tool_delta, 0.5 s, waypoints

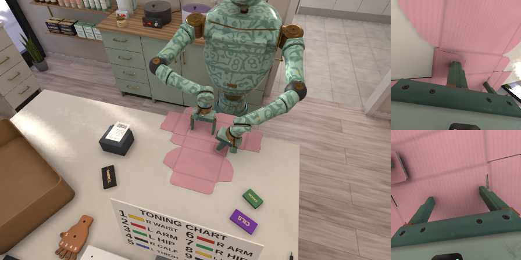R 30 921 799, -6 98 -18, -96 0 29, 101. L 107 911 676, -40 91 12, -87 -41 26, 0. Base. Camera 938, -1 76 65, 100 1 0

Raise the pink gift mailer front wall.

R497501513500500500501 L455490426502509523500 B500500500
